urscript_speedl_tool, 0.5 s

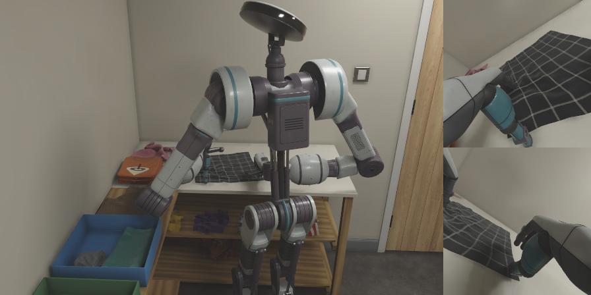R 189 975 1906, -5 80 59, -6 -59 80, 44, tips 20 25 154, 30 89 154, 6 89 154. L -94 994 1901, 0 100 -1, 15 -1 -99, 119, tips 21 14 152, 30 -130 154, 5 -130 154. Base. Camera 1815, 0 41 91, 100 0 0

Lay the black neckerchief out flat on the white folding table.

speedl(in_tool([-0.008, -0.037, -0.026, 0.00, -0.06, 0.07]), a=5) # right
rq_move(154) # right
set_thumb([0.002, 0.005, 0.000]) # right
set_index([0.000, 0.000, 0.000]) # right
set_middle([0.000, 0.000, 0.000]) # right
speedl(in_tool([0.013, 0.016, 0.000, 0.01, -0.01, 0.13]), a=5) # left
rq_move(0) # left
set_thumb([0.000, 0.000, 0.000]) # left
set_index([0.000, 0.000, 0.000]) # left
set_middle([0.000, 0.000, 0.000]) # left
set_base([0.000, 0.000, 0.000])
